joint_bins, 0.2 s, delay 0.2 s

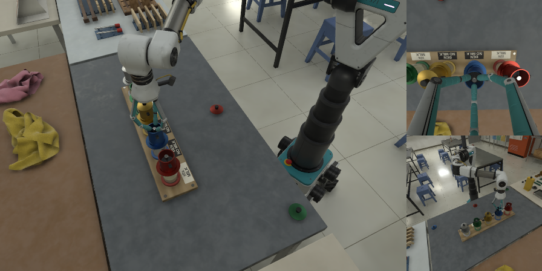R joints 101 41 -109 73 101 -80 -6, 691 -350 169, 0 0 -100, 81 59 0, 18, tips 0 -16 200, 13 8 199, -13 7 199. Torso joints 402. Base. Camera 998 184 860, -44 -44 -78, -69 73 -2

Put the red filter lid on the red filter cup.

129 127 125 128 130 130 128 30 128 129 128 126 127 127 131 127 127 129 128 128 128
